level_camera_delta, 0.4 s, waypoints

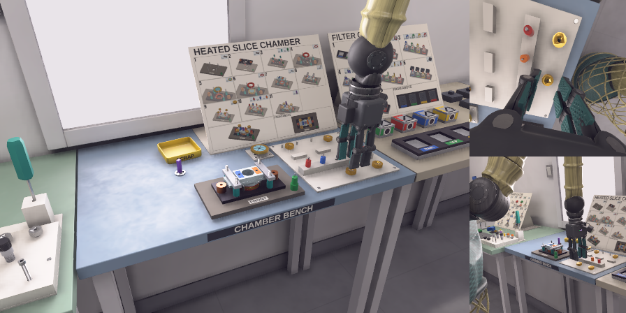R 271 389 701, 0 100 0, 34 0 -94, 36. Base. Camera 440, -1 48 88, 100 2 0

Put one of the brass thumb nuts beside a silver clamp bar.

R500529501502500500500 B500500500
